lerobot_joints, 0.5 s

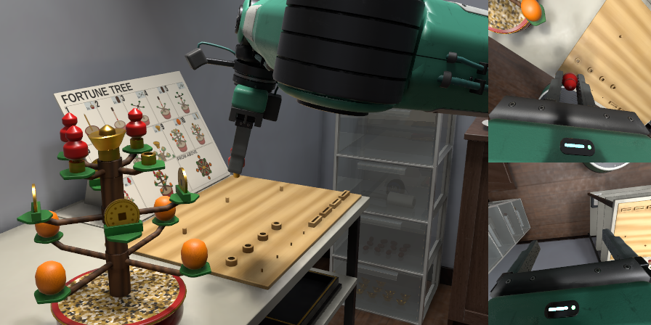R joints 155 75 -127 118 -64 106 -138, 410 -407 342, 0 0 -100, 0 100 0, 110. L joints 108 58 -100 119 -92 87 83, 535 279 199, 20 7 -98, 37 -93 1, 24. Torso joints 577. Base. Camera 184 998 431, 41 -87 -28, -91 -42 -1
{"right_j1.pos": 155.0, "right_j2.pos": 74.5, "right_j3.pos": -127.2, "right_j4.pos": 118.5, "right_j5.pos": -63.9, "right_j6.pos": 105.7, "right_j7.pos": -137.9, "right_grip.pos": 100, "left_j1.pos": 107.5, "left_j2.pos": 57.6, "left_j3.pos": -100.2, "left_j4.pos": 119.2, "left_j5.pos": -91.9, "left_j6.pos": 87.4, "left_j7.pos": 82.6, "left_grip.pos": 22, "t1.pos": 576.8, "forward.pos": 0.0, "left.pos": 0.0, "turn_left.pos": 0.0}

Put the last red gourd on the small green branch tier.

{"right_j1.pos": 155.0, "right_j2.pos": 74.5, "right_j3.pos": -127.2, "right_j4.pos": 118.4, "right_j5.pos": -64.0, "right_j6.pos": 105.7, "right_j7.pos": -137.9, "right_grip.pos": 100, "left_j1.pos": 113.7, "left_j2.pos": 69.6, "left_j3.pos": -96.8, "left_j4.pos": 114.5, "left_j5.pos": -86.4, "left_j6.pos": 93.8, "left_j7.pos": 56.5, "left_grip.pos": 0, "t1.pos": 577.2, "forward.pos": 0.0, "left.pos": 0.0, "turn_left.pos": 0.0}
